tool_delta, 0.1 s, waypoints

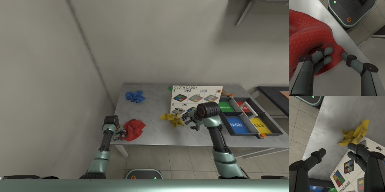R 303 618 296, 0 98 18, -50 -15 85, 50, tips 0 -34 145, 12 33 147, -12 33 147. L -186 801 266, 10 99 -9, -72 1 -69, 20, tips 0 19 145, 12 -17 147, -12 -18 146. Base. Head 0 49. Camera 1620, 0 75 66, 100 0 0

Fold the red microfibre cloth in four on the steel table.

R500500500t500500500i500500500m500500500 L501501502498500499490t500494500i500506500m500504501 B500500500 E497502
